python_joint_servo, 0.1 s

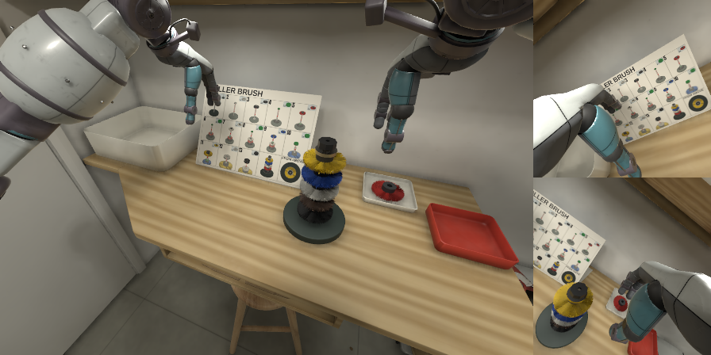R joints 131 44 -68 123 -114 103 -104, 680 -103 1075, 5 -1 -100, 100 -9 5, 66, tips 22 14 153, 34 101 155, 9 101 155. L joints 106 55 -42 105 62 -94 35, 790 339 1039, 0 0 -100, -100 0 0, 119, tips 22 14 152, 30 -130 154, 6 -130 154. Torso joints 286. Camera 260 22 1249, 77 20 -60, 25 -97 0
right.servo_j([2.279, 0.763, -1.187, 2.140, -1.986, 1.799, -1.824])
right.gripper.move(0.066)
right.move_thumb(0.022, 0.014, 0.153)
right.move_index(0.034, 0.101, 0.155)
right.move_middle(0.009, 0.101, 0.155)
left.servo_j([1.856, 0.963, -0.730, 1.829, 1.078, -1.648, 0.617])
left.gripper.move(0.119)
left.move_thumb(0.022, 0.014, 0.152)
left.move_index(0.030, -0.130, 0.154)
left.move_middle(0.006, -0.130, 0.154)
torso.move(0.286)

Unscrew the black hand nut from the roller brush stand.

right.servo_j([2.359, 0.664, -1.295, 2.100, -2.000, 1.783, -1.722])
right.gripper.move(0.058)
right.move_thumb(0.022, 0.019, 0.153)
right.move_index(0.033, 0.098, 0.154)
right.move_middle(0.009, 0.098, 0.154)
left.servo_j([1.853, 0.963, -0.728, 1.828, 1.076, -1.648, 0.616])
